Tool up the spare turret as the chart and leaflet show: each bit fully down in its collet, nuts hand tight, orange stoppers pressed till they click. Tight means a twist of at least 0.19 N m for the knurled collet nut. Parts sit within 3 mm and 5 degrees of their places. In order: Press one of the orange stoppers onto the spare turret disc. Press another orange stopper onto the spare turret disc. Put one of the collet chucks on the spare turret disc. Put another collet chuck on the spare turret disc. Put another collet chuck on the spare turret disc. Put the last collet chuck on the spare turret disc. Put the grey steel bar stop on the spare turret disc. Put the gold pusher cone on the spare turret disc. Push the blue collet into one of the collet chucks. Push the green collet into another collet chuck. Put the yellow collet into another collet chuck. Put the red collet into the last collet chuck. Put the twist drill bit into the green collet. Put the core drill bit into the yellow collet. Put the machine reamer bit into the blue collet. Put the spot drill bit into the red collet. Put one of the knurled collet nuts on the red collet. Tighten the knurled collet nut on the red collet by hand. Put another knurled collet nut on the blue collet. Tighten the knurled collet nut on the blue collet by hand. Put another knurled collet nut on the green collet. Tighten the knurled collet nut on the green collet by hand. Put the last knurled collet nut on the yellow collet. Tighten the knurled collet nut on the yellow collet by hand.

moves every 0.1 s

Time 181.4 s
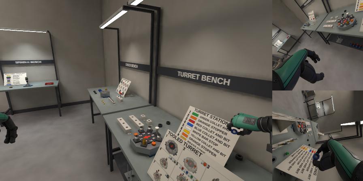C515 R620589394522576561424475560009t516531624i516565625m507545563r490543556l478541551e612571272 L397566338500600500503500400044t515483625i524424625m506424625r490459566l478461559e375543236 E499515

L501498499 B498546513
B498540511
B498533509
B499526507
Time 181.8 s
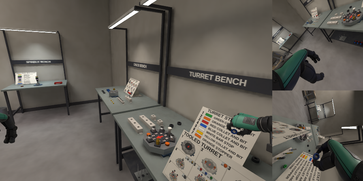C515 R620589394522576561424475560009t516531624i516565625m507545563r490543556l478541551e611571272 L397566338500600500503500400044t515483625i524424625m506424625r490459566l478461559e374543236 E499515

B499517505
B499508502
B501502501
B505501501
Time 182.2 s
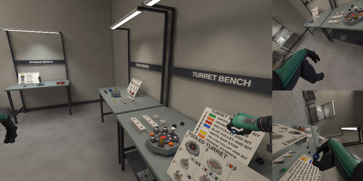C515 R620588394522576561424475560009t516531624i516565625m507545563r490543556l478541551e609571273 L397566338500600500503500400044t515483625i524424625m506424625r490459566l478461559e372543236 E499515

B508500501
B512500502
B516501503
B519502504
